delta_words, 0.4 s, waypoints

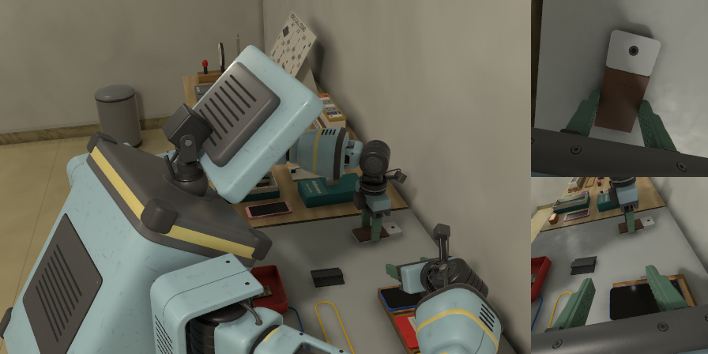R 264 765 975, -21 46 86, 97 -1 24, 66. L 237 874 1267, 0 100 1, 26 1 -96, 49. Base. Camera 897, -2 49 87, 100 4 0

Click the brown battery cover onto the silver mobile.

R away 1 tipaway 0 L down 2 tipaway 0 open 15 B500500500
